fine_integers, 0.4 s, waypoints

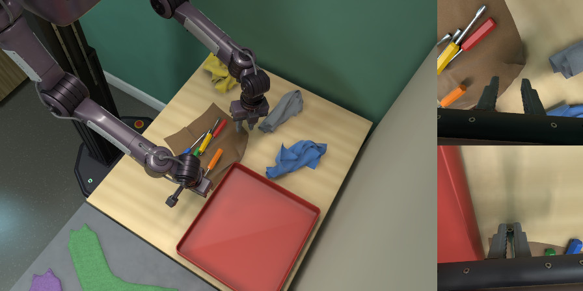R 513 -140 827, 1 16 -99, -100 -4 -2, 9. L 537 111 878, -2 -10 -99, 68 73 -8, 32. Base. Camera 799 -510 1957, -24 42 -88, 85 53 2
51251,-13972,82724,-21802,20829,1583,947,53680,11085,87809,11331,29052,-1540,3236,0,0,0

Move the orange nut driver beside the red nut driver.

51238,-13972,82743,-21796,20822,1595,0,53593,10148,86973,15686,27046,-925,3236,-12,-8,1
